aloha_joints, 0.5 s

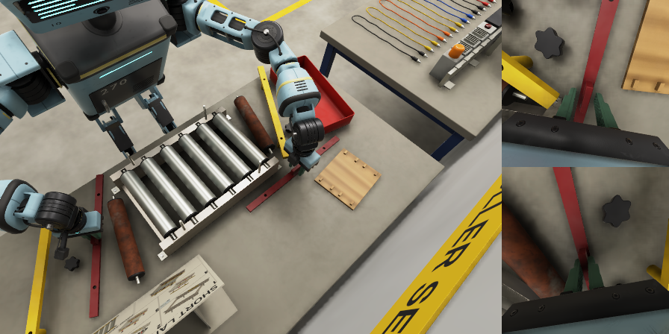R joints 106 70 -85 116 82 -85 -105, 442 -357 827, 0 0 -100, -49 -87 0, 11. L joints 124 26 -113 53 -75 75 115, 668 271 828, 0 1 -100, 100 0 0, 34. Torso joints 365. Base. Camera 922 -191 1716, -35 34 -87, 65 76 3
[2.163, 0.445, -1.969, 0.929, -1.302, 1.314, 2.012, 0.31, 1.855, 1.229, -1.482, 2.029, 1.436, -1.484, -1.832, 0.10, 0.365, 0.000, 0.000, 0.000]

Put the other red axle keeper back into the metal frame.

[2.174, 0.449, -1.966, 0.936, -1.300, 1.325, 2.014, 0.00, 1.864, 1.231, -1.474, 2.034, 1.445, -1.496, -1.831, 0.00, 0.365, 0.000, 0.000, 0.000]
